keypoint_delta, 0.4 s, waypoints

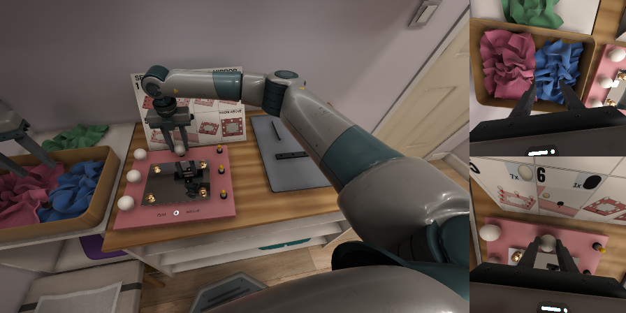R -210 503 477, 0 100 0, 99 0 13, 42. L -569 417 313, 0 100 0, 90 0 43, 60. Base. Head -19 49. Camera 572, 0 76 65, 100 0 0

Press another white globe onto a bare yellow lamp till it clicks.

R500515499509499503490499500 L500500500
